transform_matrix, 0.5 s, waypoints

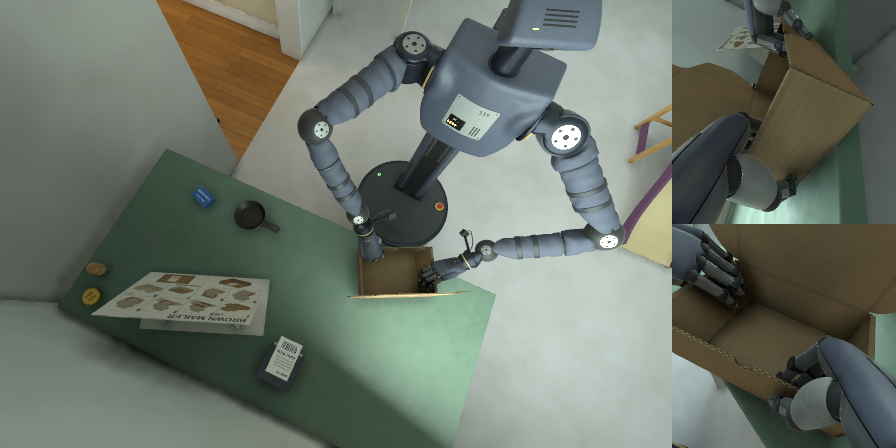R 471 -18 822, -28 30 -91, 80 59 -5, 0, tips 17 39 124, 22 51 124, 2 50 124, -12 50 120, -26 48 109. L 474 190 810, 53 2 -85, -49 82 -29, 33, tips 15 -37 123, 21 -85 125, 4 -84 125, -13 -85 122, -28 -80 109. Base. Camera 791 -95 1981, -27 -9 -96, -49 87 5
right matrix: -0.524 0.804 -0.280 0.471 0.749 0.592 0.299 -0.018 0.406 -0.054 -0.912 0.822; gripper: 0.000; thumb: 0.017 0.039 0.124; index: 0.022 0.051 0.124; middle: 0.002 0.050 0.124; ring: -0.012 0.050 0.120; little: -0.026 0.048 0.109
left matrix: -0.688 -0.491 0.534 0.474 -0.569 0.822 0.021 0.190 -0.449 -0.289 -0.845 0.810; gripper: 0.033; thumb: 0.015 -0.037 0.123; index: 0.021 -0.085 0.125; middle: 0.004 -0.084 0.125; ring: -0.013 -0.085 0.122; little: -0.028 -0.080 0.109
base: 0.000 0.000 0.000

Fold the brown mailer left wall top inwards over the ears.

right matrix: -0.516 0.806 -0.290 0.468 0.753 0.588 0.295 -0.019 0.408 -0.066 -0.910 0.810; thumb: 0.020 0.074 0.105; index: 0.020 0.034 0.115; middle: 0.005 0.042 0.120; ring: -0.012 0.048 0.119; little: -0.027 0.048 0.109
left matrix: -0.693 -0.498 0.521 0.476 -0.560 0.827 0.047 0.190 -0.455 -0.259 -0.852 0.810; gripper: 0.006; thumb: 0.017 -0.054 0.117; index: 0.021 -0.071 0.124; middle: 0.004 -0.076 0.124; ring: -0.013 -0.079 0.121; little: -0.028 -0.082 0.109
